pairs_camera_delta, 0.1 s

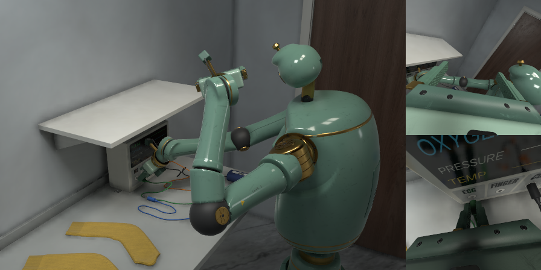R -242 169 1681, -58 56 59, 49 -34 80, 14. L 54 -169 1196, 5 -32 95, 96 -26 -14, 110. Base. Camera 868, 0 -92 -39

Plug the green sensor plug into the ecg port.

R: position x=-10 y=-2 z=+6 rotation rx=+0.2 ry=-0.3 rz=+0.6 grip=-13 | L: position x=-2 y=+0 z=+1 rotation rx=+0.0 ry=+0.0 rz=-0.1 | base forward=+0 left=+0 turn_left=+0.0
